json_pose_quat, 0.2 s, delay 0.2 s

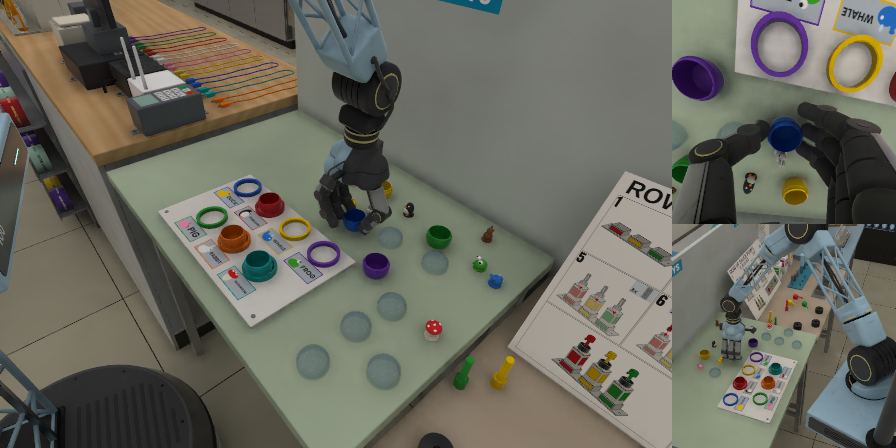R 697 -33 35, -1 3 -100, -39 92 3, 40, tips 0 -31 175, 30 26 177, 0 33 178, -30 29 177. Base. Camera 381 -567 548, 35 67 -65, 90 -44 2
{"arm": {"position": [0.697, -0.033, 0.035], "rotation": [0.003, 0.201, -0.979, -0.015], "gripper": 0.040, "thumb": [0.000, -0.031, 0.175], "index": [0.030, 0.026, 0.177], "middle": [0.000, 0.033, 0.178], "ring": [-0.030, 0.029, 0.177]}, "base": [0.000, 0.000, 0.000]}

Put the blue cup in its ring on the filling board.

{"arm": {"position": [0.670, 0.004, 0.076], "rotation": [0.001, 0.135, -0.991, -0.015], "gripper": 0.026, "thumb": [0.000, -0.023, 0.173], "index": [0.030, 0.025, 0.176], "middle": [0.000, 0.024, 0.176], "ring": [-0.030, 0.027, 0.177]}}
